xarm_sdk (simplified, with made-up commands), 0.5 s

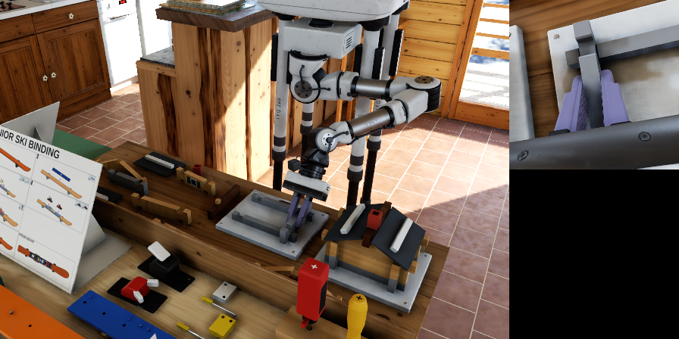R 701 166 29, 63 -4 -78, -6 -100 0, 15. Base. Camera 1568 524 750, -75 -41 -52, -48 88 0
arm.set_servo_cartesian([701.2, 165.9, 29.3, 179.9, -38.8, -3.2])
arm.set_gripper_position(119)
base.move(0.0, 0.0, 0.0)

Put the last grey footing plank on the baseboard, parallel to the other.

arm.set_servo_cartesian([701.2, 165.9, 32.8, 179.9, -38.8, -3.2])
arm.set_gripper_position(211)
